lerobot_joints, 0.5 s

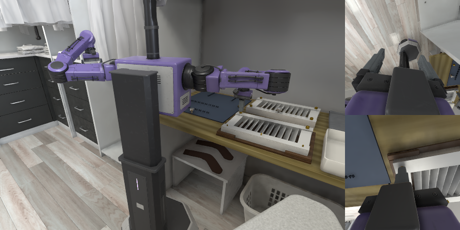R joints 111 87 61 119 -64 -98 73, 411 -381 80, 1 -1 -100, -17 -98 0, 0. L joints 89 141 121 125 -6 -153 103, 145 537 289, 0 0 -100, 77 -64 0, 94. Torso joints 808. Base. Camera -744 -513 528, 81 43 -40, 46 -89 -2
{"right_j1.pos": 110.7, "right_j2.pos": 86.6, "right_j3.pos": 60.9, "right_j4.pos": 119.1, "right_j5.pos": -63.5, "right_j6.pos": -98.3, "right_j7.pos": 72.6, "right_grip.pos": 0, "left_j1.pos": 89.5, "left_j2.pos": 141.4, "left_j3.pos": 121.2, "left_j4.pos": 125.2, "left_j5.pos": -6.2, "left_j6.pos": -153.0, "left_j7.pos": 103.1, "left_grip.pos": 100, "t1.pos": 807.7, "forward.pos": 0.0, "left.pos": 0.0, "turn_left.pos": 0.0}

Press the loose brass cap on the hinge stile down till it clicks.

{"right_j1.pos": 110.3, "right_j2.pos": 86.2, "right_j3.pos": 60.1, "right_j4.pos": 118.4, "right_j5.pos": -64.0, "right_j6.pos": -97.1, "right_j7.pos": 71.7, "right_grip.pos": 0, "left_j1.pos": 88.7, "left_j2.pos": 140.9, "left_j3.pos": 121.9, "left_j4.pos": 125.3, "left_j5.pos": -6.0, "left_j6.pos": -152.7, "left_j7.pos": 103.5, "left_grip.pos": 100, "t1.pos": 806.2, "forward.pos": 0.0, "left.pos": 0.0, "turn_left.pos": 0.0}
